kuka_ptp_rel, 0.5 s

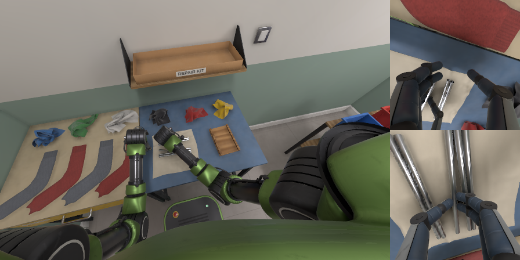R joints -37 11 91 -24 -80 -136, 483 36 800, -14 -1 -99, -98 16 14, 4, tips 0 -12 145, 12 10 147, -12 10 147. L joints -9 0 110 -15 -69 -159, 530 181 842, 6 0 -100, 98 21 6, 46, tips 0 32 146, 12 -31 147, -12 -31 146. Torso joints 613. Base. Camera 100 -15 1604, 51 -12 -85, -23 -97 0

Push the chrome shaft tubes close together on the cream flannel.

R: PTP_REL {A1 -1.68, A2 -3.47, A3 5.16, A4 -4.05, A5 4.66, A6 0.16}
R: GRIP(0.0)
L: GRIP(46.0)
